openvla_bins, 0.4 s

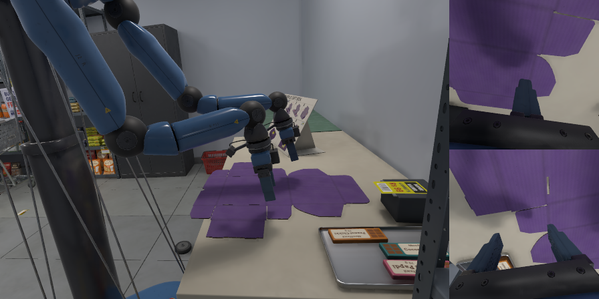R 131 115 747, 26 93 24, 18 -29 94, 80. L 267 30 992, 34 91 22, 18 -30 94, 0. Base. Camera 1222, -9 -95 -28

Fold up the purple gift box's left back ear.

128 128 128 128 128 128 217 128 128 128 128 128 128 0 107 191 131
